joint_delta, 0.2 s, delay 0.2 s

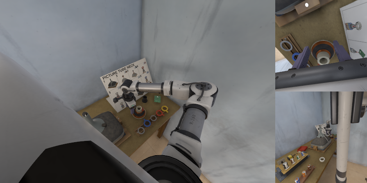R joints 7 94 -105 112 -92 74 -51, 548 334 104, 0 0 -100, 41 91 0, 64. Torso joints 669. Base. Head 35 46. Camera 236 46 721, 57 40 -72, 57 -82 0

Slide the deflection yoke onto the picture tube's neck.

R513500498493502498480500 B500500500 E500500
